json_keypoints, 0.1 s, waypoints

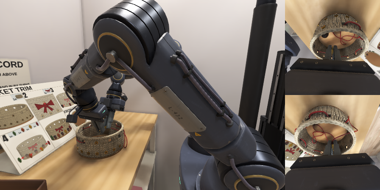R 496 -16 91, 7 41 -91, -98 18 0, 7. L 504 27 92, -7 -42 -91, 98 -17 0, 7. Base. Camera 213 520 347, 22 -95 -20, -97 -23 1
{"right": {"points": [487.6, -65.7, 200.2, 509.7, -18.3, 91.4, 483.3, -13.6, 91.4]}, "left": {"points": [512.5, 77.2, 200.9, 516.9, 24.8, 92.2, 490.5, 29.5, 92.2]}, "base": [0.0, 0.0, 0.000]}

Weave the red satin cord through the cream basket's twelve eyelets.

{"right": {"points": [486.9, -65.6, 200.6, 506.0, -17.4, 91.9, 486.4, -13.6, 92.0]}, "left": {"points": [512.9, 77.6, 201.4, 524.1, 23.6, 92.8, 483.0, 31.4, 92.8]}, "base": [0.2, -0.2, 0.000]}
